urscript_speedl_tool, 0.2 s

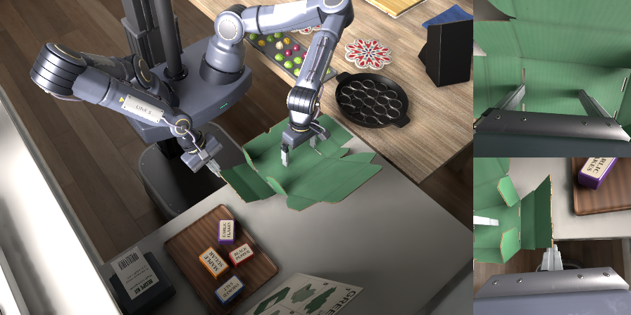R -66 987 641, 46 88 -15, -73 28 -63, 0. L 191 1018 732, 8 99 -9, -79 0 -62, 109. Base. Camera 1034, -1 82 58, 100 1 0

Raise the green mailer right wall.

speedl(in_tool([0.048, -0.076, -0.052, 0.44, -0.24, 0.14]), a=5) # right
rq_move(255) # right
speedl(in_tool([0.000, 0.000, 0.000, 0.00, 0.00, 0.00]), a=5) # left
rq_move(0) # left
set_base([0.000, 0.000, 0.00])
